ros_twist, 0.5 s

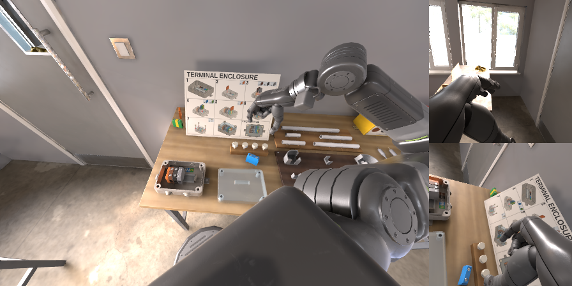R 258 -347 237, 0 1 -100, 96 28 0, 42, tips 15 7 125, 15 86 125, 6 43 75, -10 40 66, -22 39 60. L 293 443 449, 74 -9 -66, -40 -86 -33, 96, tips 15 12 123, 21 -106 124, 4 -106 125, -13 -107 122, -28 -104 102. Base. Head -32 50. Camera 56 -42 554, 53 -34 -78, -54 -84 0

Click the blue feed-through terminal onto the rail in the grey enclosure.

right_twist: {linear: {x: -0.009, y: -0.030, z: -0.237}, angular: {x: 0.00, y: -0.01, z: 0.43}}
right_gripper: {position: 0.042}
right_thumb: {thumb_x: 0.000, thumb_y: 0.000, thumb_z: 0.000}
right_index: {index_x: 0.000, index_y: 0.000, index_z: 0.000}
right_middle: {middle_x: 0.000, middle_y: 0.000, middle_z: 0.000}
right_ring: {ring_x: 0.000, ring_y: 0.000, ring_z: 0.000}
right_little: {little_x: 0.000, little_y: 0.000, little_z: 0.000}
left_twist: {linear: {x: 0.001, y: 0.001, z: -0.001}, angular: {x: 0.00, y: 0.00, z: 0.00}}
left_gripper: {position: 0.096}
left_thumb: {thumb_x: 0.000, thumb_y: 0.000, thumb_z: 0.000}
left_index: {index_x: 0.000, index_y: 0.000, index_z: 0.000}
left_middle: {middle_x: 0.000, middle_y: 0.000, middle_z: 0.000}
left_ring: {ring_x: 0.000, ring_y: 0.000, ring_z: 0.000}
left_little: {little_x: 0.000, little_y: 0.000, little_z: 0.000}
cmd_vel: {linear: {x: 0.000, y: 0.000}, angular: {z: 0.000}}
head: {pan: 0.00, tilt: 0.00}
